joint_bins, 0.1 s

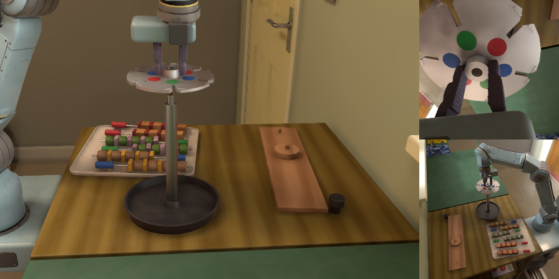R joints 15 21 -18 64 -30 126 19, 504 -185 291, 0 16 -99, 100 -4 0, 29. Torso joints 510. Base. Camera 472 -958 510, 10 90 -42, 99 -11 2

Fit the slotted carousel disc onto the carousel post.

128 128 128 129 128 126 128 0 128 128 128 128
